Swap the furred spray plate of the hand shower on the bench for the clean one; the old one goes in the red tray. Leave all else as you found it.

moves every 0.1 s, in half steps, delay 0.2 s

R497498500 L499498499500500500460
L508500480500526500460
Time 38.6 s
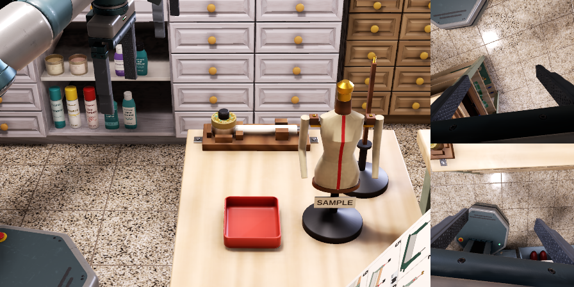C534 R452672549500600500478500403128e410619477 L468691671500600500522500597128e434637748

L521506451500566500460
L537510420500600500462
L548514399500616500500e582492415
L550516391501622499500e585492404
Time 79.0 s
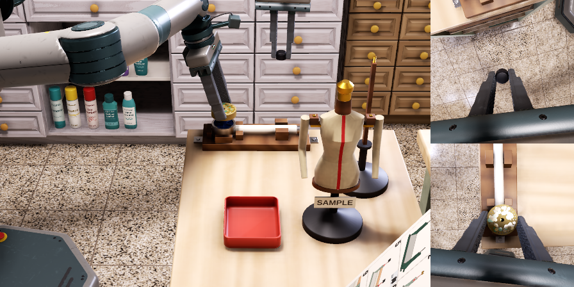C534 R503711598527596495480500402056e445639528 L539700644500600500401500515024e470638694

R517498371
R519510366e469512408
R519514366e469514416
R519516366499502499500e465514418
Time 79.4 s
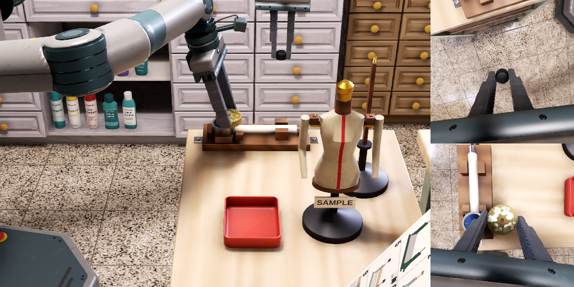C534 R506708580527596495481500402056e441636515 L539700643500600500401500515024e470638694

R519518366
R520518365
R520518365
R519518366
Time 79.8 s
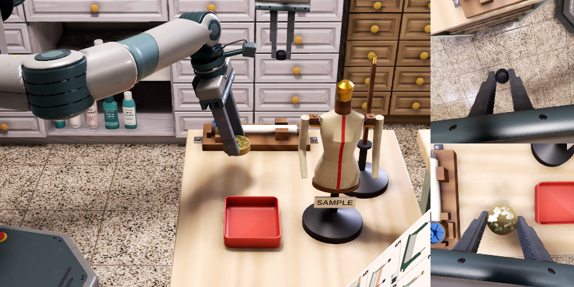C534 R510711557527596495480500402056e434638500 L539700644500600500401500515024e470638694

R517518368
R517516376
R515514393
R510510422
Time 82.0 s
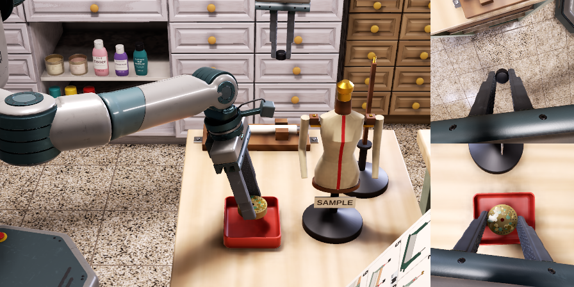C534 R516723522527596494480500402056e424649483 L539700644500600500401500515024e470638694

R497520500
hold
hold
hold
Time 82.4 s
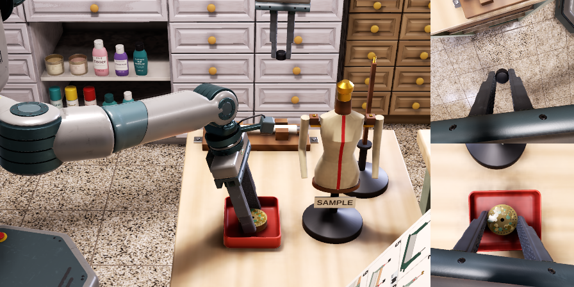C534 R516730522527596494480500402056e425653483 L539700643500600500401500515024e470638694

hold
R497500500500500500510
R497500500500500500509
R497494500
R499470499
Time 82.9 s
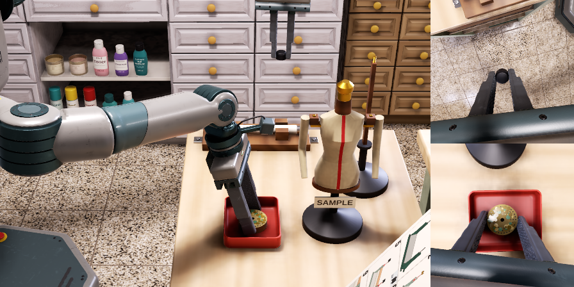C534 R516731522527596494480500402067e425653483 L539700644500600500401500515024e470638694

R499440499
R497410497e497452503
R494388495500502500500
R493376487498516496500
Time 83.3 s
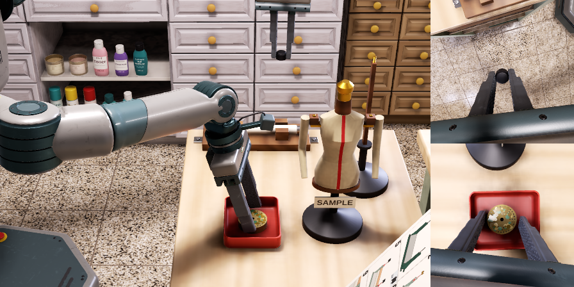C534 R516727522527596494480500402065e425651482 L539700643500600500401500515024e470638694

R488372478498534490540
R486372468495546487540
R482372461494550486540
R479372455492552485533
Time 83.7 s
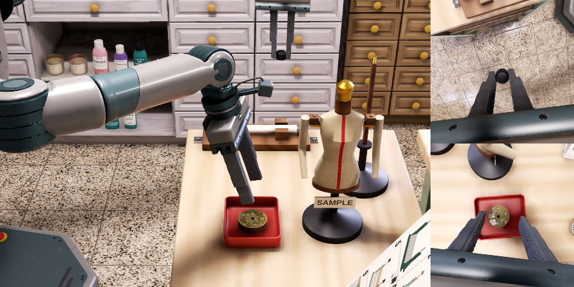C534 R515707520529595491472500404065e422640482 L539700644500600500401500515024e470638694

R476374453491552486500
R476374450490552488500
R476376450490552488500e489430523
R474376448487552488500
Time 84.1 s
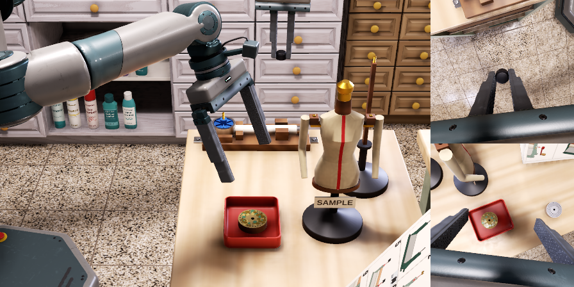C534 R512685513533592478444500417128e418628481 L539700644500600500401500515024e470638694

R472376449486552489500
R470374450486550492500
R472376451486552492500
R470382453486552492500e505438556
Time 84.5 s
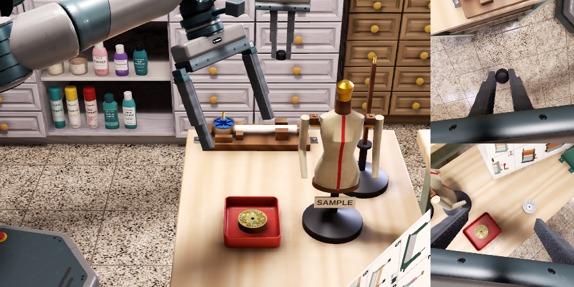C534 R508664504530588462421500438128e416616485 L539700643500600500401500515024e470638694

R472394460484548493500e503434564
R479426472489534495500e503450552
R488460486
hold
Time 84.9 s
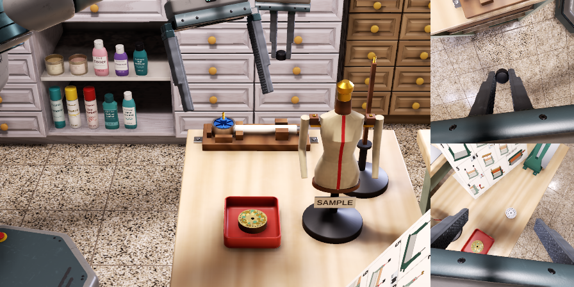C534 R504644496520583448406500465128e415604493 L539700643500600500401500515024e470638694

hold
hold
R497498500
R497510494504500501500
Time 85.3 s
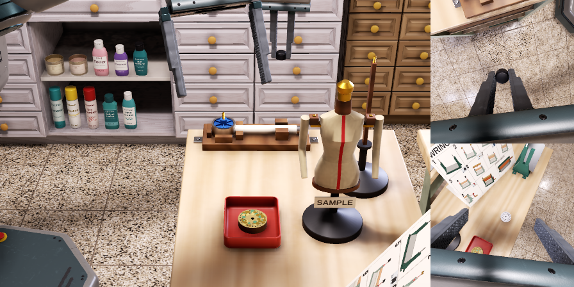C534 R503640494517581444404500472128e415601497 L539700644500600500401500515024e470638694

R497534486511500502500
R496564475519500507500
R496590463521498506500
R496606455523498508460
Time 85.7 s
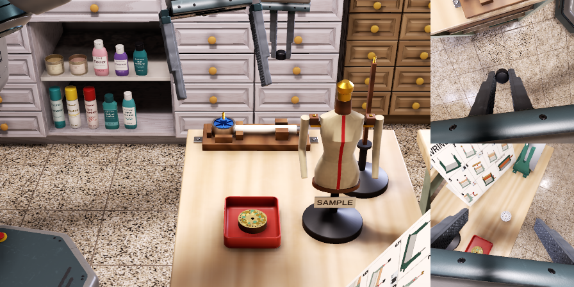C534 R503641493516582446404500472128e415602495 L539700644500600500401500515024e470638694

R496612452524498506460
R494612453524500506460
R494614453524500506500
R494614453524500506500
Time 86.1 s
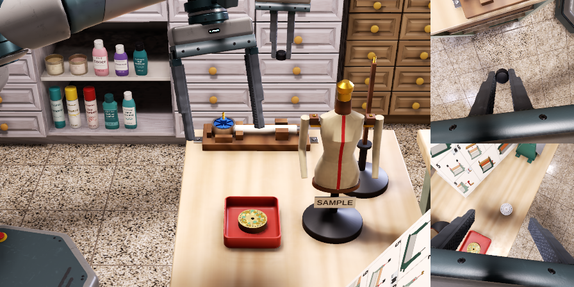C534 R503658486513589457404500471089e414611486 L539700643500600500401500515024e470638694

R496614452523500508500
R494614453523498508500
R496614455524498506500
R494614456523498505500e506566479
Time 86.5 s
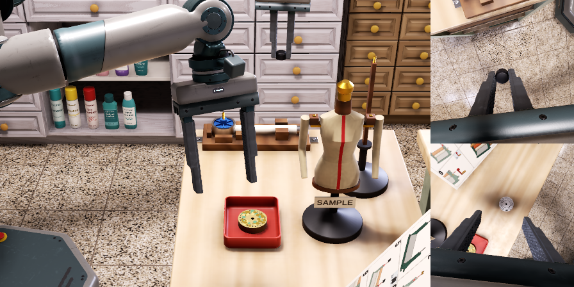C534 R502678478509595471404500471080e413623478 L539700643500600500401500515024e470638694

R495614459523500505500
R495614462521500506500
R496614466523500508500
R496606475521498506500
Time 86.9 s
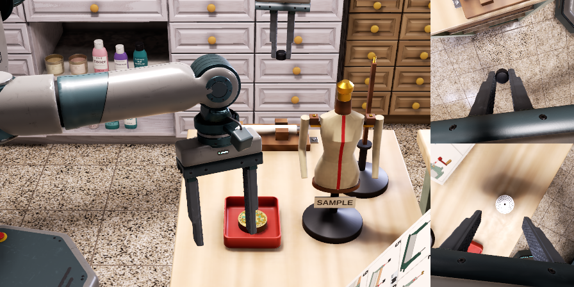C534 R502698470505599484405500470080e413634473 L539700643500600500401500515024e470638694

R497594483517498505500
R495568490511500502500
R497536497
hold
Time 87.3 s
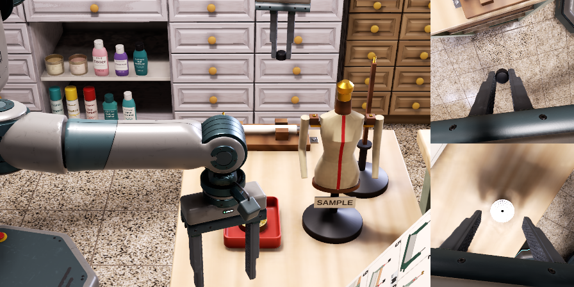C534 R501717465500600497405499470080e416646473 L539700643500600500401500515024e470638694

hold
hold
hold
R497516503
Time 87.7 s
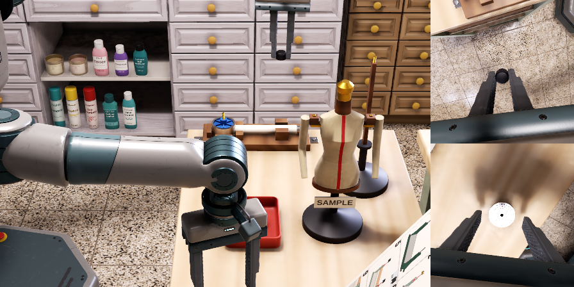C534 R501722465500600500405500470080e416649473 L539700643500600500401500515024e470638694

R496532504
R496542504
R497540503
R499532501501500499500
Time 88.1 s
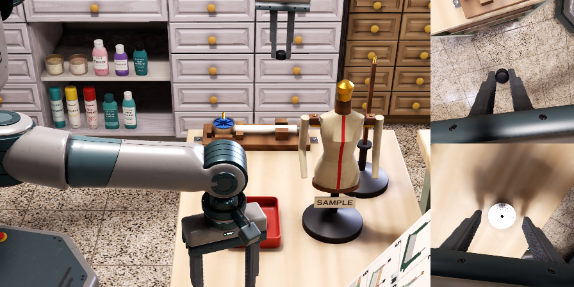C534 R501726465500600500405500470080e416651473 L539700643500600500401500515024e470638694

R499526501
hold
hold
hold
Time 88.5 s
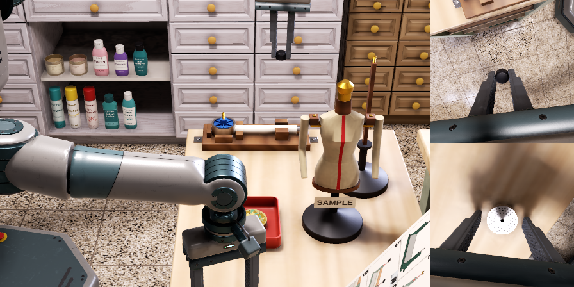C534 R501732465500600500405500470080e416654473 L539700643500600500401500515024e470638694

R496498502
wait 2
R499498501500500500460
R499498501500500500460
R499498501500500500460
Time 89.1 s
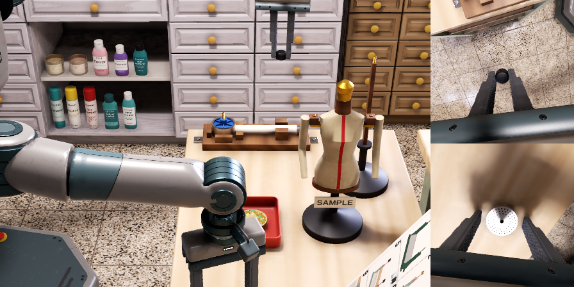C534 R501732465500600500405500470080e416655473 L539700643500600500401500515024e470638694

R497498503500500500490
R497484503500500500490
R497462503500500500490
R497430506
R496406513
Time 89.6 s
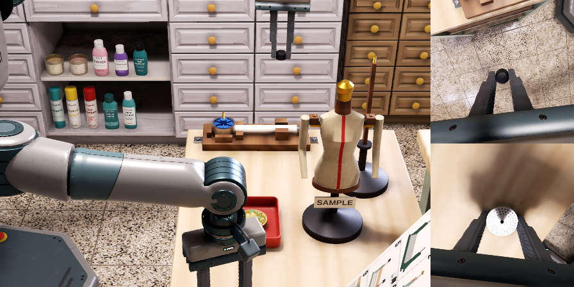C534 R501732465500600500405500470056e416655473 L539700643500600500401500515024e470638694

R493396534
R491402563
R487420590500498500500
R485442609e505462510
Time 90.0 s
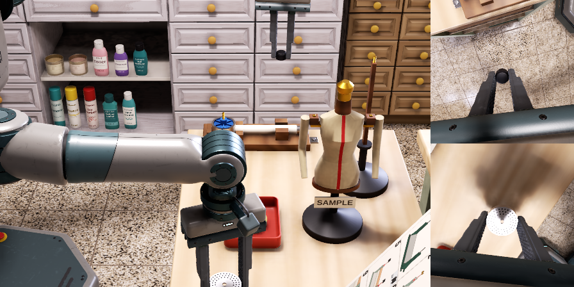C534 R501719467500600500405500470056e415648472 L539700643500600500401500515024e470638694

R484464622e509470514
R484480628
R484488631501498501500
R486494629
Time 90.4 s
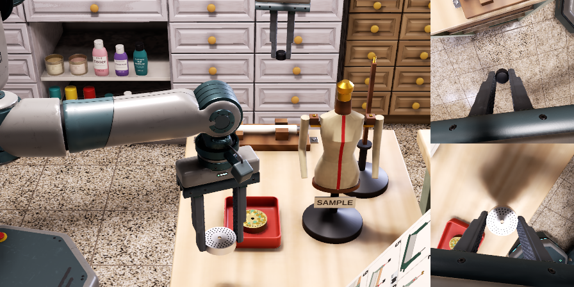C534 R499708484501600500405500469056e414640473 L539700643500600500401500515024e470638694

R488496629
R493496630
R494496632
R497498632500498500500e544490555
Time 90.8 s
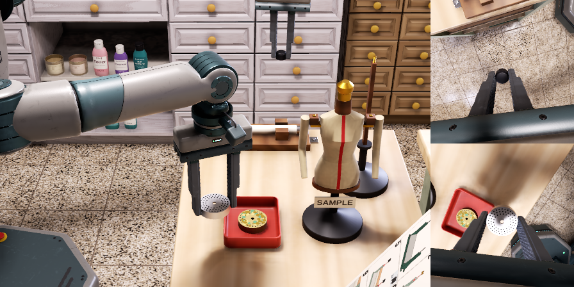C534 R497707506500600500405500469056e417638476 L539700643500600500401500515024e470638694

R500500629e550492564
R503500629e549492568
R505500629e552500573
R507502630e552502579
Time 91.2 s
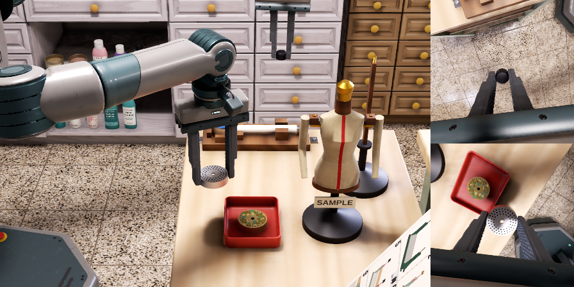C534 R497706529500600499405500468056e424636485 L539700643500600500401500515024e470638694

R510502630e551500586
R512504630501498499500 L497498500
R515502627
R514504626
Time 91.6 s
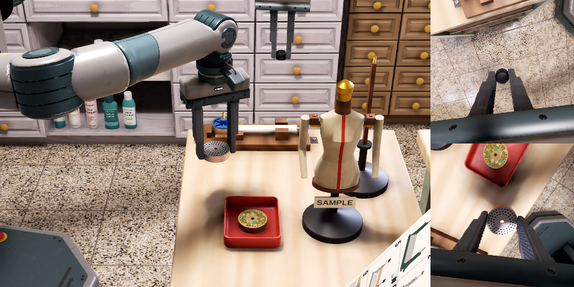C534 R498707551500600499405499468056e432635498 L539700644500600500401500515024e470638694

R513504614
R510504600
R506500572501498499500
R501498540
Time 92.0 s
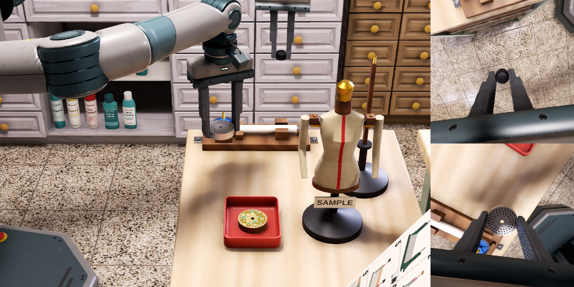C534 R501708573500600500406500467056e440635514 L539700644500600500401500515024e470638694

hold
R499498501
hold
hold
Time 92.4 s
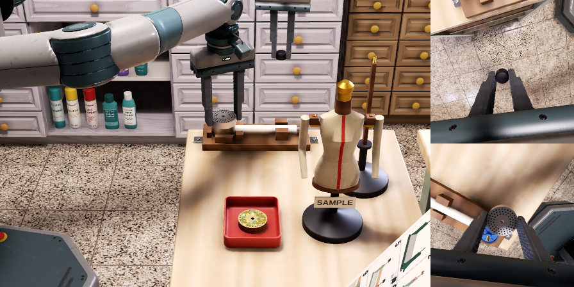C534 R502708582500600500406500466056e442636521 L539700644500600500401500515024e470638694

R498500534
R498502569
R497506591
R498512586
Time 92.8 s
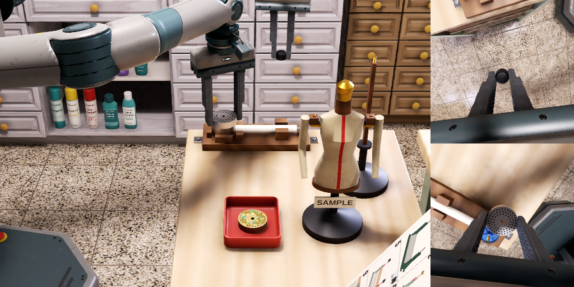C534 R503709583500600500406500466056e443636522 L539700644500600500401500515024e470638694

R498522561
R498530534
R496526513
hold
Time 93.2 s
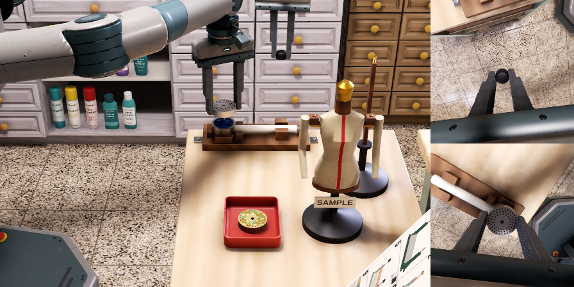C534 R503711598500600500406500466056e446638534 L539700644500600500401500515024e470638694

hold
hold
hold
hold
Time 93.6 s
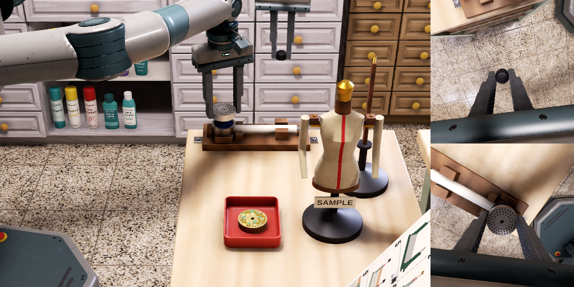C534 R503714600500600500406500466056e446640535 L539700644500600500401500515024e470638694

hold
hold
R497496497
hold
hold
R497498497
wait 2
R499500499
R499502499
